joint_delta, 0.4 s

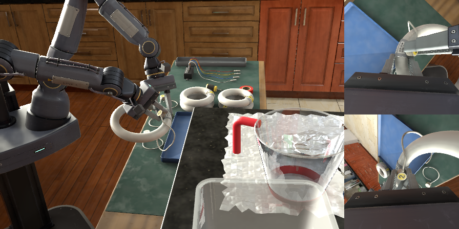R joints -50 74 6 51 13 36 54, 422 418 187, 4 69 -73, -20 -71 -68, 24. L joints 62 9 21 111 11 33 117, 399 447 171, 45 -12 -89, -17 -98 4, 33. Torso joints 505. Camera 1408 -173 824, -73 47 -49, 57 82 -6

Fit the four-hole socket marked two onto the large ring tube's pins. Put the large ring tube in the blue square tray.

R502492502508500503496476 L504499503498509508490467
